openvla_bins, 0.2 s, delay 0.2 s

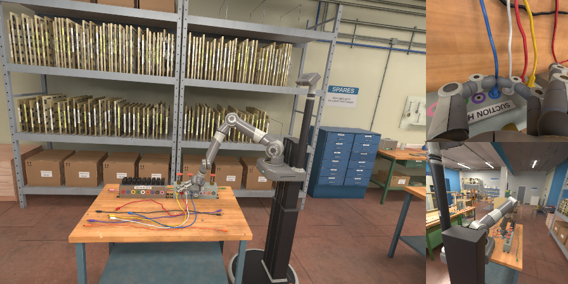R -173 415 1848, -44 88 16, -89 -40 -23, 0, tips 0 -14 158, 30 111 168, 0 9 159, -30 112 167. Base. Camera 925, 8 -97 -24

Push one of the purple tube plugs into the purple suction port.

139 116 116 128 132 127 29 128 129 128 128 130 126 128 128 128 128 128 128 128 128 128
